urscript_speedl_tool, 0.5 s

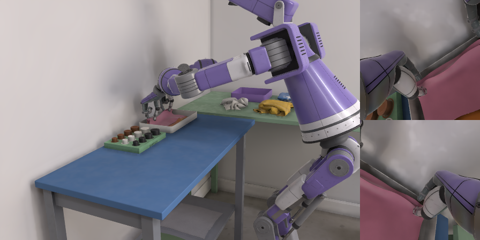R -83 432 1737, 0 100 0, -90 0 44, 8, tips 15 30 124, 16 63 125, 7 44 71, -10 42 63. L -147 433 1573, 0 100 0, 90 0 -44, 9, tips 15 -30 124, 15 -64 125, 7 -44 72, -10 -40 64. Base. Camera 484, -1 27 96, 100 2 0

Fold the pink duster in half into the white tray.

speedl(in_tool([0.001, -0.001, -0.013, 0.00, 0.00, 0.00]), a=5) # right
rq_move(228) # right
set_thumb([0.000, 0.000, 0.000]) # right
set_index([0.000, -0.002, 0.000]) # right
set_middle([0.000, 0.000, 0.000]) # right
set_ring([0.000, -0.002, 0.002]) # right
speedl(in_tool([0.000, 0.000, -0.012, 0.00, 0.00, 0.00]), a=5) # left
rq_move(227) # left
set_thumb([0.000, 0.000, 0.000]) # left
set_index([0.000, 0.000, 0.000]) # left
set_middle([0.000, 0.000, 0.000]) # left
set_ring([0.000, -0.001, 0.002]) # left
set_base([0.000, 0.000, 0.000])
